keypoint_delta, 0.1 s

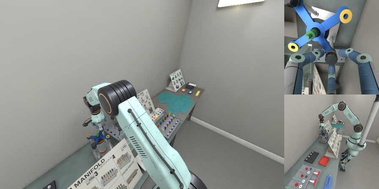R -312 592 480, 0 100 0, -48 0 88, 39, tips 0 -28 146, 24 14 147, -24 14 146. Base. Camera 804, 0 53 85, 100 0 0

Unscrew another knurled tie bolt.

R500500500472500488527500511t500500500i501500500m500500500 B500500500
